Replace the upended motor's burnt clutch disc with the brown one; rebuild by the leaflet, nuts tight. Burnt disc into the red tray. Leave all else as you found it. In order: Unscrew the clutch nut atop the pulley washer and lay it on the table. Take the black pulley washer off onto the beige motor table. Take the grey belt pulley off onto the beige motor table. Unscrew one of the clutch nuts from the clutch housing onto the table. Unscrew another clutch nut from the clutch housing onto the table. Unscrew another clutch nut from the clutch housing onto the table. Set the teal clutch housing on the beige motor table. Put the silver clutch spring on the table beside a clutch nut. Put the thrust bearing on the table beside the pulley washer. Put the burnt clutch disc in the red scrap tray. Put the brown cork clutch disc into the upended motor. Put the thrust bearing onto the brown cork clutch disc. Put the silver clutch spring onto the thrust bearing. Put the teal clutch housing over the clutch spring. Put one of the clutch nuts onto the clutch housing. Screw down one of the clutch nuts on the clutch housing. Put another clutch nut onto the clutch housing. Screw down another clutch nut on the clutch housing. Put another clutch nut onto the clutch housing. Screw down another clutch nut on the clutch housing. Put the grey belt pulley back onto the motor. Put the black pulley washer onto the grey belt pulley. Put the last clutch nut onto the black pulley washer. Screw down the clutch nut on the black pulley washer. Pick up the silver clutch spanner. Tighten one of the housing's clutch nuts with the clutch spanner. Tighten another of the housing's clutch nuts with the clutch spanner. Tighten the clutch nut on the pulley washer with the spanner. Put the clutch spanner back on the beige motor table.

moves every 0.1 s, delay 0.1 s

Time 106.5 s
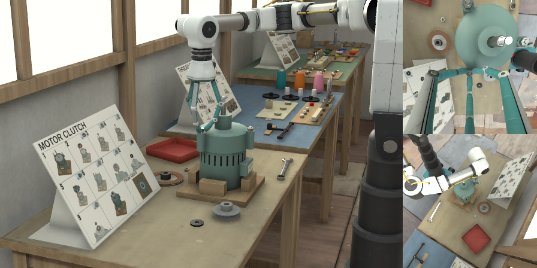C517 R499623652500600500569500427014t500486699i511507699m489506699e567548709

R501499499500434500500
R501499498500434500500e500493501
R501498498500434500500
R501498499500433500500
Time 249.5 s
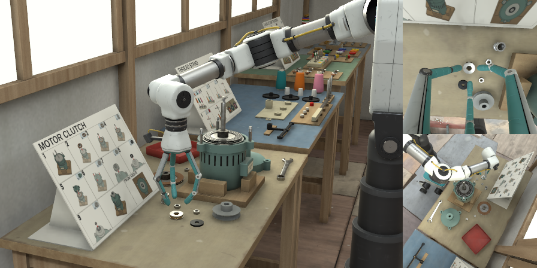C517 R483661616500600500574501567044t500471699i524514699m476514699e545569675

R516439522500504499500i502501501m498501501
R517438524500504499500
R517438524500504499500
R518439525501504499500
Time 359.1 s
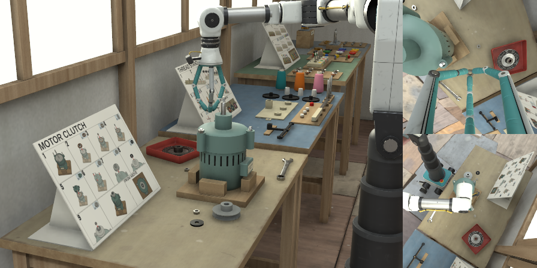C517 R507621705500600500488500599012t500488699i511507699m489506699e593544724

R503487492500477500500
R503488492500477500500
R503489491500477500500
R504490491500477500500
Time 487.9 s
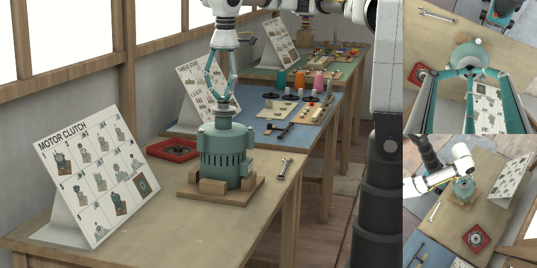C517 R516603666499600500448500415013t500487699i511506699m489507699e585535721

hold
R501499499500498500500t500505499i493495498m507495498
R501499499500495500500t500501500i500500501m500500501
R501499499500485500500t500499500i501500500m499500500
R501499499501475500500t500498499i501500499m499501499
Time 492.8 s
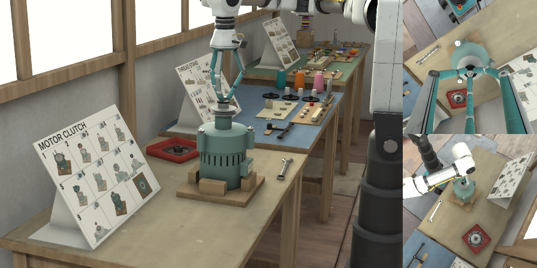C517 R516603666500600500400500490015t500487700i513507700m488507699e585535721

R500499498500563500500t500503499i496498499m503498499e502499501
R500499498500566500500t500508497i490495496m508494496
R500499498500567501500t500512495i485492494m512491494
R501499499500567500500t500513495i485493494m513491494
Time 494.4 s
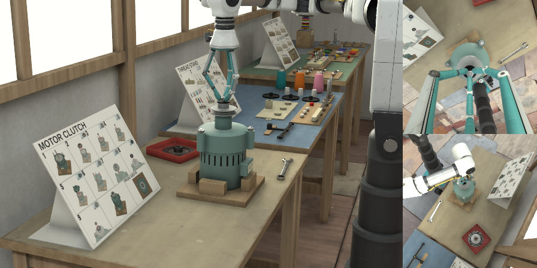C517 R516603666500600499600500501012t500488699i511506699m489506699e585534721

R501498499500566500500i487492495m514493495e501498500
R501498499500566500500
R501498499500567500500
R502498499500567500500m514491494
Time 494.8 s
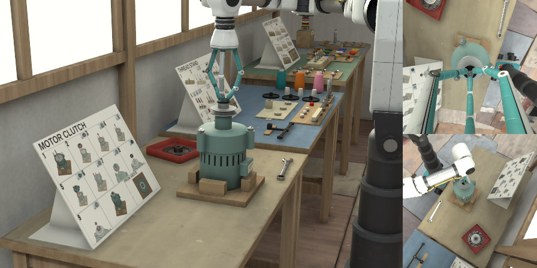C517 R516603666500600499569500428012t500488699i511506699m489507699e585534721

R502498498500567500500
R501498498500567500500e502498501
R501498498500567500500
R501498498500563500500
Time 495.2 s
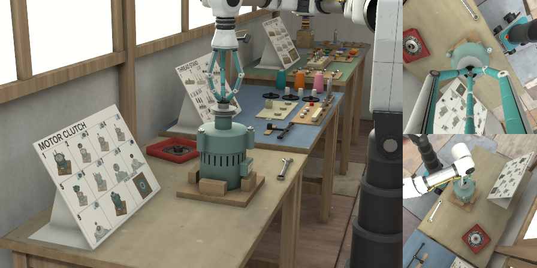C517 R516603666499600500504500400012t500488699i512506699m489507699e586535722

R501498498500544500500
hold
R501498498500507500500
hold
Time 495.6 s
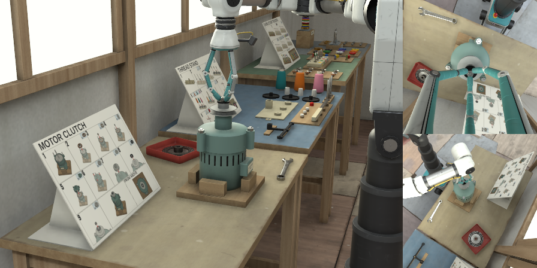C517 R516603666499600500449500414012t500488699i512506699m489507699e585534721

hold
R501498498500498500500t500508498i489495496m510493496
R501498498500494500500t500503499i496498499m503498499
R501498498500485500500t500499500i501500500m499500500
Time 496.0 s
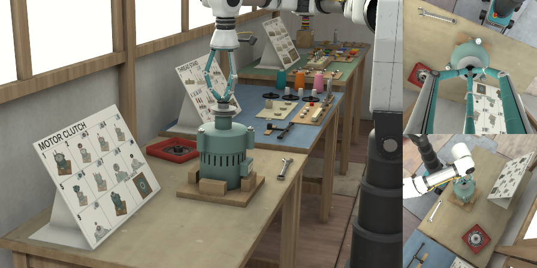C517 R516603666500600500449500414013t500488699i512506699m489507699e585534721

R501498499500474500500t500499500i501500500m499501500
R501499499501460500500t500499500i502501500m499502500
R500499499501448500500t500498500i502501500m499502500e503499502
R500499498501440500500t500495500i504502500m496503500
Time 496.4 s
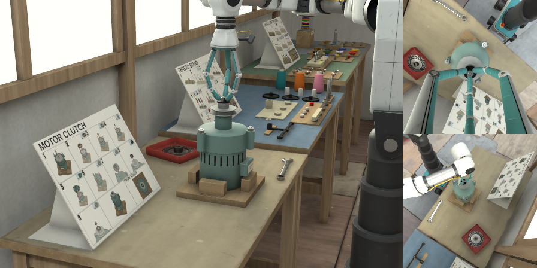C517 R516603666500600500482500402017t500486700i514507700m487508700e585535721

R500499498500437500500t500495500i503502500
R501500499500436500500m497501500
R501500499500436500500
R501499499500437500500e504499502
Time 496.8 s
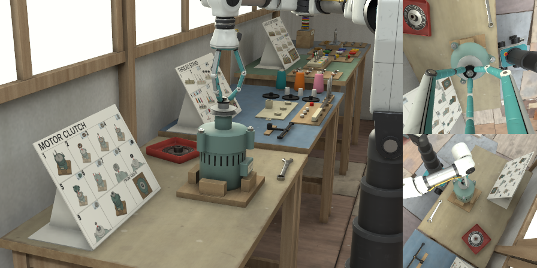C517 R516603666500600500555500417026t500481700i517509700m483510700e585535721

R501499499500437500500
R501499499500437500500
R501500499500436500500
R500499498500436501500
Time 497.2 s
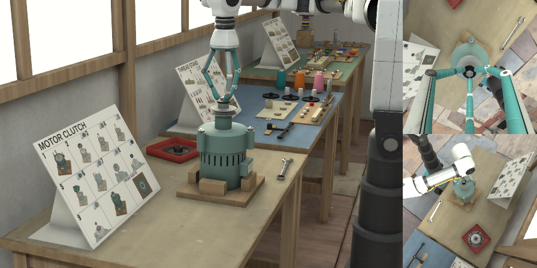C517 R516603666500600499598499480026t500480700i517509700m483510700e585534721

R500499498500436501500
R501499498500437501500e502498501
R501499499500437500500
R501499499500437500500
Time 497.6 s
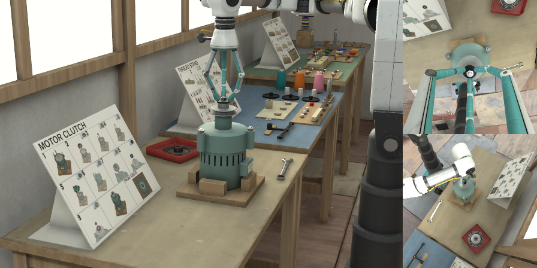C517 R516603666500600500584500555026t500480700i517509700m483510700e585535721

R501498499500436500500
R501499499500436500500
R501499499500436500500e501499500
R501500498500436500500
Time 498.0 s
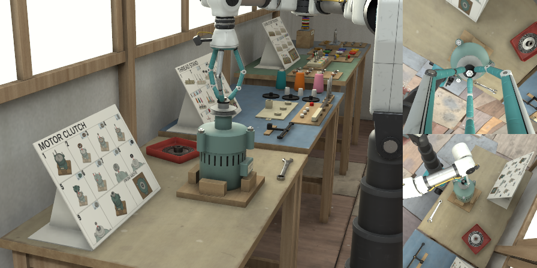C517 R516603666501600500521500598026t500480700i517509700m483510700e585535721

R500499498500437501500
R501500498500437501500
R501499499500437500500
R501499499500436500500
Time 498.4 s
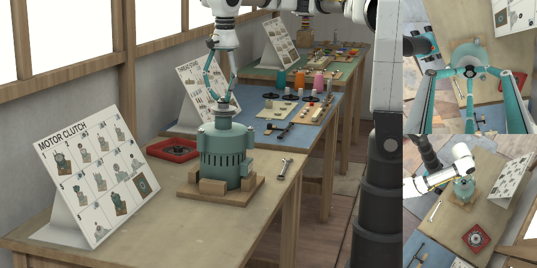C517 R516603666500600500446500584026t500480700i517509700m483510700e585535721

R501499499500436500500e502498501
R501499499500436500500
R501499499500440500500
R501499498500458500500
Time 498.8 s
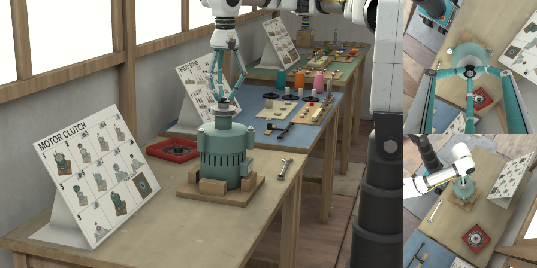C517 R516603666500600500402500522027t500480700i517509700m483510700e585534721

hold
hold
hold
hold
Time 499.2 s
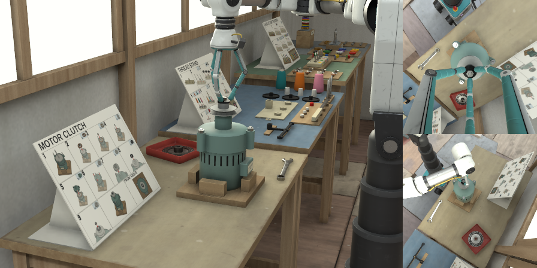C517 R516603666500600500400500494027t500480700i517509700m483510700e585535721

R500499499500502500500t500505500i495497500m505497500
R500499499500506500500
R500499499501515500500t500505500i495497500m505497500
R501499498501525500500t500505500i495497500m505497500
R501499498500540500500t500505500i499500500m505497500
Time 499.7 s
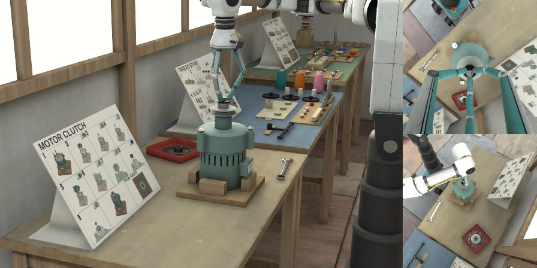C517 R516603666500600500400500502016t500485700i513507700m488507700e585535721

R501499499500552500500t500502499i496499499m502498499e504499502
R500499499500560500500t500505497i491496496m508495496
R500499499500563500500t500509496i485492494m512492494
R500499498500564500500t500511496i485493494m513492494
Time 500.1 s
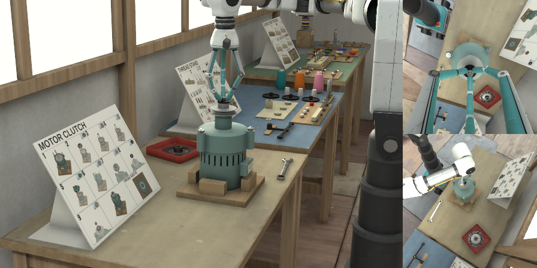C517 R516603666500600500417500556014t500486700i513506700m489507700e585534721

R501498499500564500500t500511496i485493494m514491494
R500498499501564500500e502498501
R500498499501563500500
R500498499501563501500
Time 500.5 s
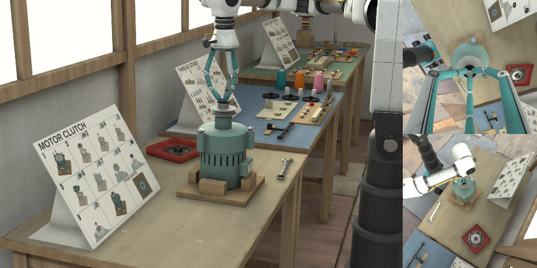C517 R516603666501600500480501598012t500487699i511506699m490506699e585535721

R500498499500564501500
R500498499500564500500
R500498499500564500500e502498501
R500498499500563500500
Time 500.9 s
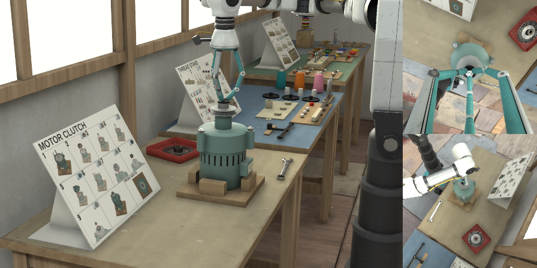C517 R516603666500600500555500583012t500487699i511506699m489506699e585535721

R500497499501564500500i487491495m515492494
R500498499500564500500
R500498499500564500500
R500497499500563500500
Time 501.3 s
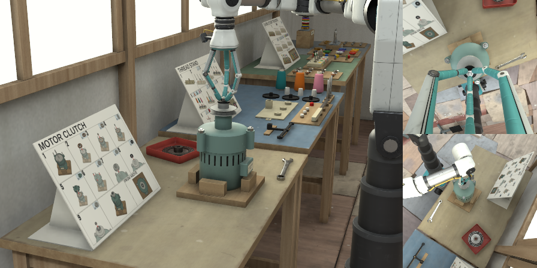C517 R516603666500600499598500520012t500488699i511506700m489507699e585535721

R500497499501563500500e503498502
R500497499501564500500
R500497499501564500500
R501498499500564500500t500509498i485492494m514489494
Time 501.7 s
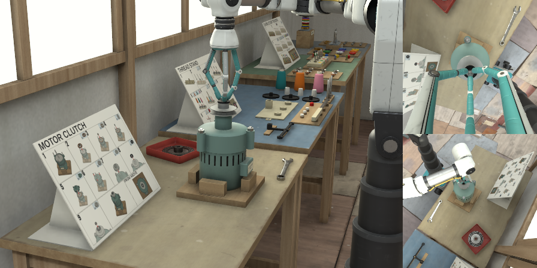C517 R516603666500600500584500446013t500488698i512506700m490507699e585534721

R501498499500563500500
R501497499500563500500e504498502
R500497499500564500500
R500497499500564500500
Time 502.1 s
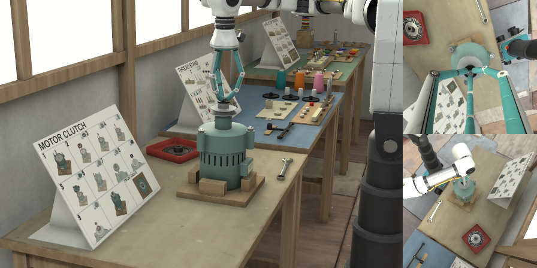C517 R516603666500600500522500402013t500488699i512506700m490507700e585535721

R500498499500560500500
R500497499501542500500
hold
hold
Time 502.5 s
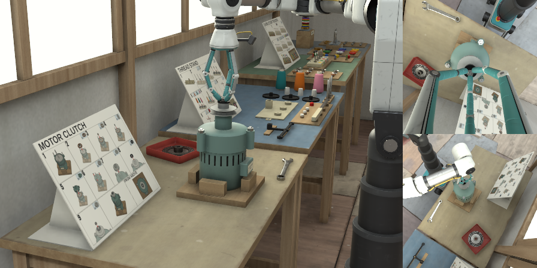C517 R516603666500600500453500412012t500487699i512505700m490507699e585535721

R501497499500501500500t500510496i483493493m512490494
hold
Rt500508497i487495495m509493495
R500497499500498501500t500502500i496498499m504498499
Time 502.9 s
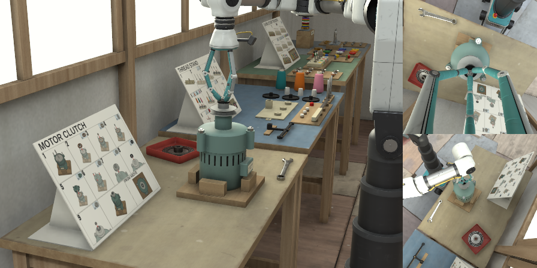C517 R516603666500600500448500415012t500488699i512506700m490506699e585535721

R500497499500494501500t500499500i501500500m500501500
R500497499500485500500t500498500i501500500m499501500
R501498499500474500500t500498500i501500500m498501500
R501500498500459500500t500497500i501500499m498501500e502499501
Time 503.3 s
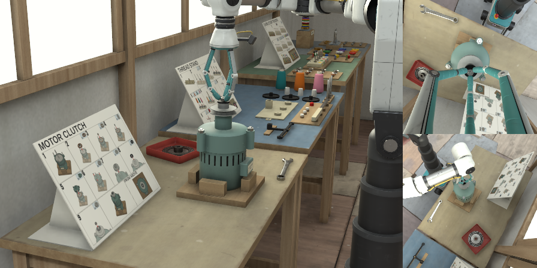C517 R516602666499600500452500413015t500486700i514507701m490507700e585535721

R501500499500447500500t500495500i504502499m495503500
R501500499500440500500i504503499m495502500
R501499499501438500500i502502500
R501499498501437500500i500501500e502499501
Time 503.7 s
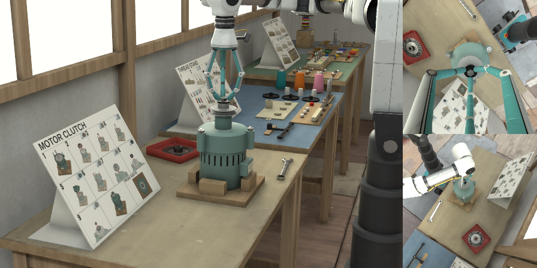C517 R516602666500600499511499401025t500481699i518509700m485510700e585534721

R501499498500436500500
R501499498500436500500
R501500499500437500500
R501499499500437500500
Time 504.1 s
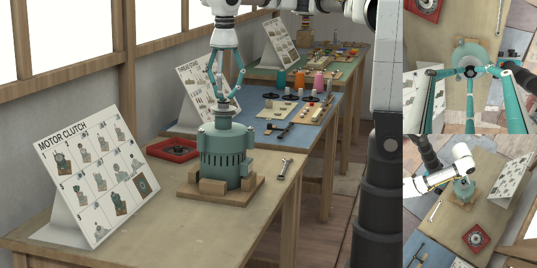C517 R516602666500600500577500437027t500480699i518510700m483510700e585534721

R500499499500436500500e503499502
R500499498500436501500
R500499498500436501500
R501499499500437500500
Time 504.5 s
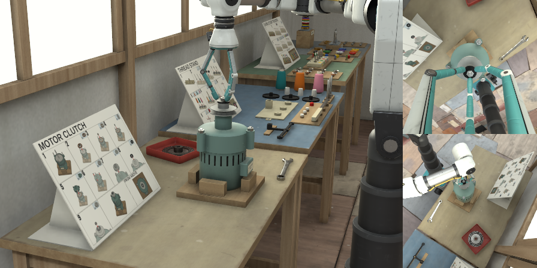C517 R516602666500600500600500510027t500480699i518510700m483510700e585534721

R501499499500437500500
R501499499500437500500e501499500
R501499498500436500500
R501499498500436500500
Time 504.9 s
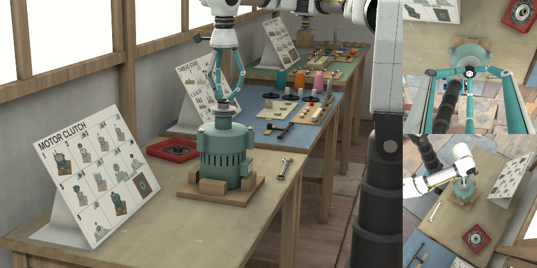C517 R516602666500600500564500577027t500480699i518510700m483510700e585535721

R501500498500436500500
R501500499500437500500
R501499499500437500500
R501498499500436500500e502498501
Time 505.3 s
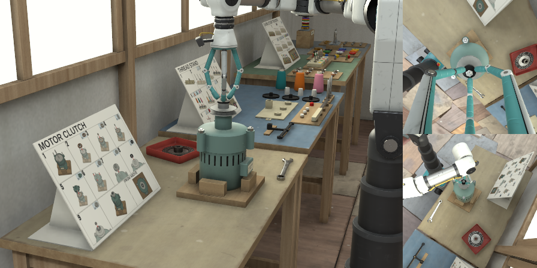C517 R516603666501600500491500600027t500480699i518510700m483510700e585535721

R500499498500436500500
R500499498500436500500
R501499498500437500500
R501499499500437500500
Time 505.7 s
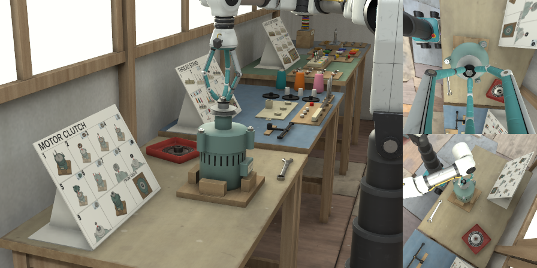C517 R516602666500600500423500564027t500480699i518510700m483510700e584534721

R501499499500440500500e504499502
R501499499500458500500
R501499498500479500500
hold
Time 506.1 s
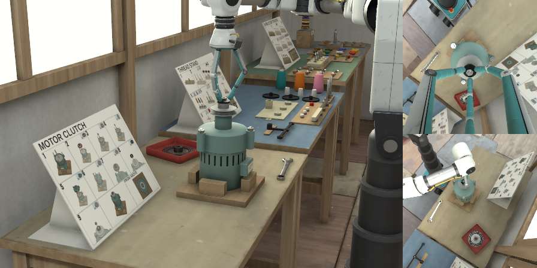C517 R516602666500600500400500505027t500480699i518510700m483510700e585534721

hold
hold
R500499499500502500500t500502500i497499500m503498500
R500499499500506500500t500505500i495498500m505497500
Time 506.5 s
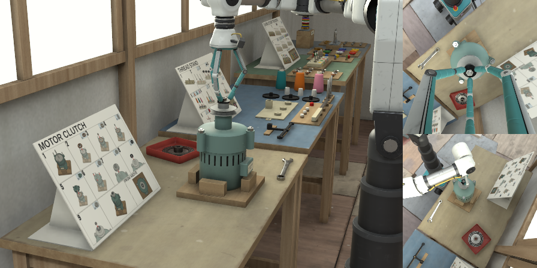C517 R516602666500600500400500494027t500480699i518510700m483510700e585534721

R501499499500515500500i495498500
R501499499500526500500t500505500i495497500m505497500
R501499499500541500500t500500501i495497500m505497500
R501499498500554500500t500499500i499500500m505497500
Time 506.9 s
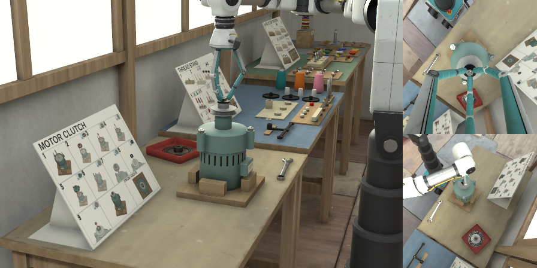C517 R516602666500600500401500516016t500485700i513507700m489507700e585534721

R501500498500562500500t500504498i495498498m504497498
R501500498500565500500t500510497i490495496m508494496e501499500
R501500498500566500500t500513496i485492494m513491493
R500499498501567500500
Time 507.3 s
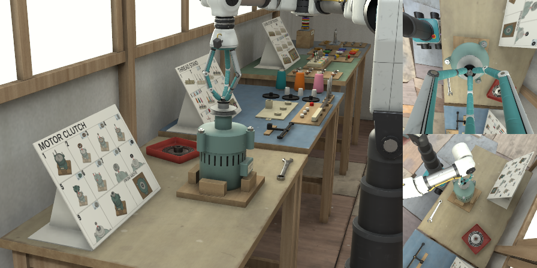C517 R516602666501600500438501579014t500486699i512507700m490507700e585535721

R500499499501567500500m514490493
R500499499500566500500m514491494
R500499499500566501500e504499502
R500499499500566501500
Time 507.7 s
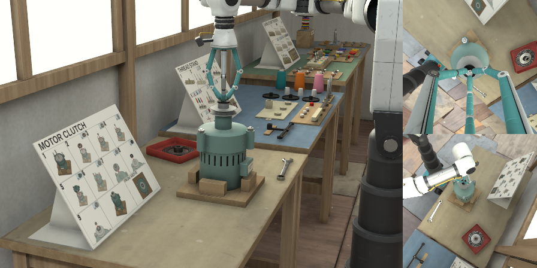C517 R516602666501600500515500599013t500487699i511507699m489506699e585535721

R500499499501566500500
R500500499500566500500
R500500499500567500500
R501500499500567500500e503499501
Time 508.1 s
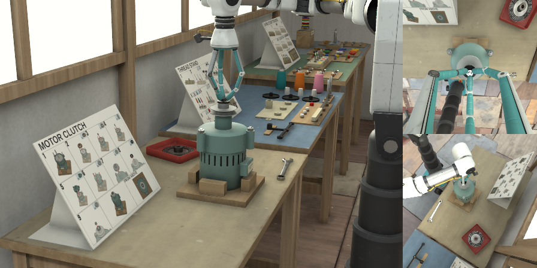C517 R516602666500600499582500557012t500487699i510507699m489507699e585535721

R501500499500567500500
R500500499501566500500
R500500499501566500500t500508497i489492495
R500500499500566500500t500504499i493494497m510493496
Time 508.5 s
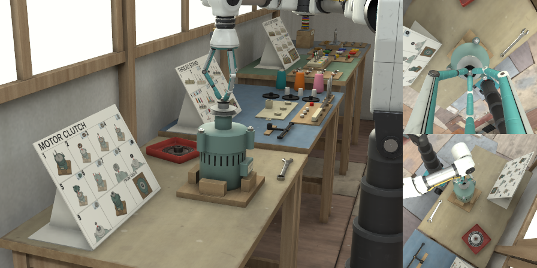C517 R516602666500600500598500479012t500488699i510507699m489507699e585534721

R501500499500566500500e504499502
R501501499500566500500
R501501499500567499500i491497497m507493497
R500503499500563499500t500503499i492497497m507495497
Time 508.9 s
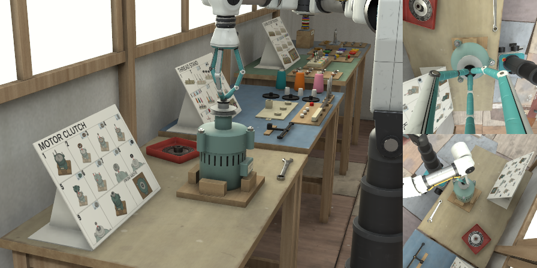C517 R516602666499600500552500415007t500491698i510504698m492506698e585534721

R501502500500544500500t500504499i490497497m509494497
R501502500500522500500t500505498i489496496m510493496
Rt500506498i487495496m511492496
hold
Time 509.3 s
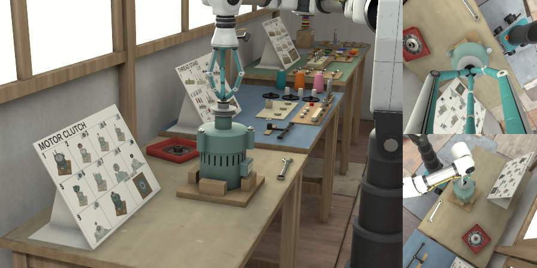C517 R516602666499600500506500400008t500491698i511503698m493507698e585534721

hold
Rm511491495
Rt500502499i492498497m506494497
Rt500495501i500503500m497499500
Rt500490502i506507501m491503501
R501502499t500489502i507507501m490503501
Rt500489502i508507501m490504501
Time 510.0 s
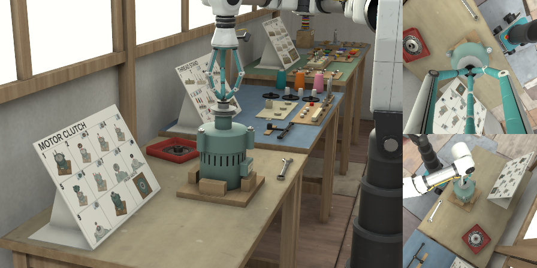C517 R516602666500600500505500400018t500484699i513507699m488508699e585535721

Rt500497501i503502501m496502501
Rt500501500m499500500
Rt500502500i499499500m501499500
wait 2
Rt500494501i501501500m499501500
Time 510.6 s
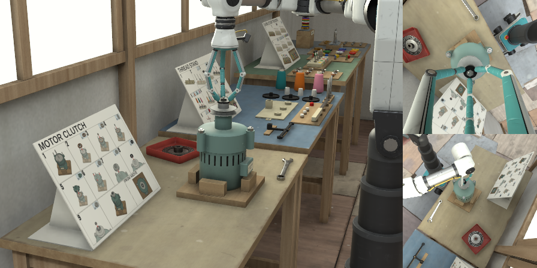C517 R516603666500600500506500400028t500480700i518510699m482510700e585535721

Rt500491502
Rt500491502
Rt500491501
Rt500491501
